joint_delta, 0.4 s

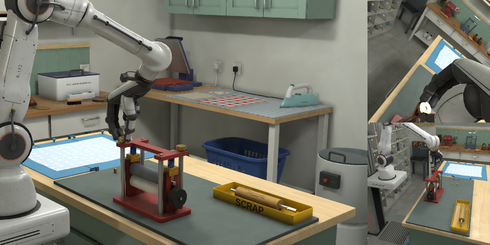R joints 6 7 110 12 88 -139, 498 81 239, 0 0 -100, -4 100 0, 19, tips 20 46 176, 34 86 178, 9 86 178, -14 58 84, -30 58 76. Torso joints 578. Base. Camera -561 -1324 660, 67 71 -21, 73 -68 1

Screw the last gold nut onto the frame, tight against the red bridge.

R495344670658175920485t502517495i498492498m500491497r499502496l500501497 B500500500
